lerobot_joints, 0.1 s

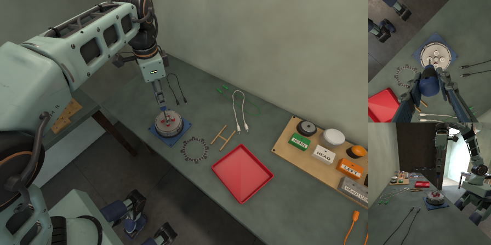R joints 24 26 50 81 -20 82 -127, 522 95 250, -1 1 -100, 45 89 0, 31. Torso joints 303. Base. Camera 316 -253 689, 35 41 -84, 66 -75 -9
{"j1.pos": 24.2, "j2.pos": 26.3, "j3.pos": 50.1, "j4.pos": 81.5, "j5.pos": -19.5, "j6.pos": 81.8, "j7.pos": -127.2, "grip.pos": 22, "t1.pos": 302.6, "forward.pos": 0.0, "left.pos": 0.0, "turn_left.pos": 0.0}

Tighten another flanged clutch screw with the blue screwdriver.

{"j1.pos": 21.3, "j2.pos": 24.6, "j3.pos": 44.7, "j4.pos": 82.3, "j5.pos": -16.6, "j6.pos": 80.3, "j7.pos": -105.3, "grip.pos": 16, "t1.pos": 302.3, "forward.pos": 0.0, "left.pos": 0.0, "turn_left.pos": 0.0}
